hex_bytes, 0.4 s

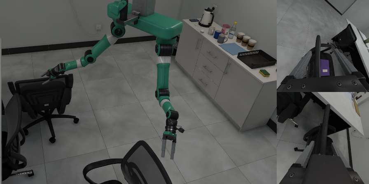R -654 1262 1695, -72 66 19, -32 -57 76, 60. L 288 1162 920, -10 57 -81, -72 -61 -34, 80. Camera 2063, 6 61 79, 99 -10 0

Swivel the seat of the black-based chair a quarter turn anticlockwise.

7F5806802800800800BFF800800800800800800000
